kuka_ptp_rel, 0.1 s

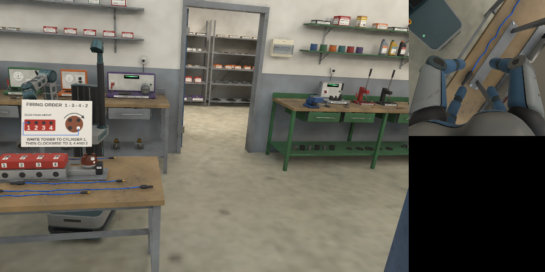R joints 67 -57 -3 123 -38 54 16, 419 -66 182, 7 35 -93, 99 8 10, 73, tips 0 -45 157, 47 0 158, 0 48 158, -47 0 158. Torso joints 573. Base. Camera 2435 989 870, -95 1 -30, -1 100 7

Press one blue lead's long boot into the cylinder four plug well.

PTP_REL {A1 -2.61, A2 -2.48, A3 -2.59, A4 4.43, A5 8.66, A6 -4.30, A7 5.06}
GRIP(69.8)
SET_thumb({thumb_x 0.0, thumb_y -1.1, thumb_z 0.0})
